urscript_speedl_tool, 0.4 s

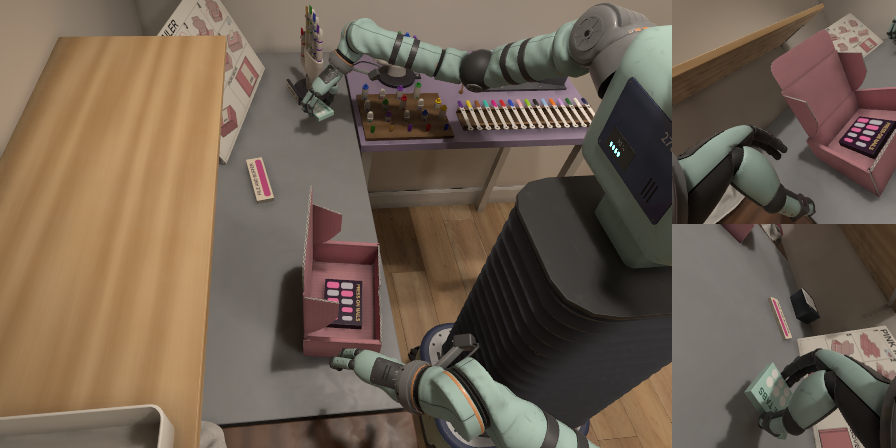R -4 765 1008, -14 98 17, -78 0 -63, 45, tips 13 11 105, 18 69 105, 4 69 105. L 79 699 287, -9 95 30, 94 18 -28, 62, tips 13 -2 105, 17 -77 106, 4 -76 105. Base. Camera 837, 4 77 63, 100 -5 0

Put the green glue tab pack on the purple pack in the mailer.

speedl(in_tool([0.098, -0.002, -0.054, -0.01, 0.01, 0.05]), a=5) # right
rq_move(159) # right
set_thumb([0.000, 0.000, 0.000]) # right
set_index([0.000, 0.000, 0.000]) # right
set_middle([0.000, 0.000, 0.000]) # right
speedl(in_tool([0.000, 0.000, 0.000, 0.00, 0.00, 0.00]), a=5) # left
rq_move(59) # left
set_thumb([0.000, 0.000, 0.000]) # left
set_index([0.000, 0.000, 0.000]) # left
set_middle([0.000, 0.000, 0.000]) # left
set_base([0.000, 0.000, 0.000])
